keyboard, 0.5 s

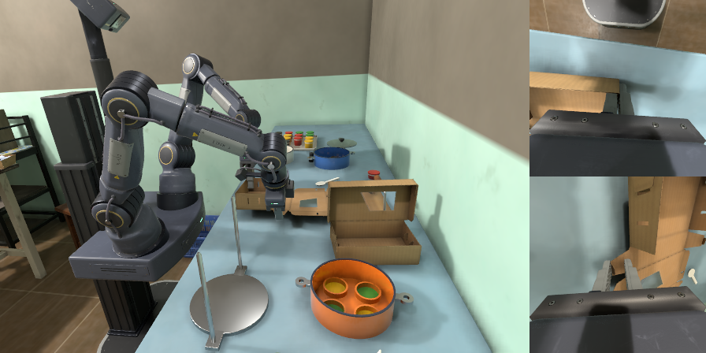R 16 415 755, 5 91 40, 13 -41 90, 21. L -74 425 979, -2 99 -14, 14 14 98, 2. Base. Camera 457, -2 38 93, 100 6 0

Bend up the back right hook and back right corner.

R> d1 r7 w3 k1 L> x2
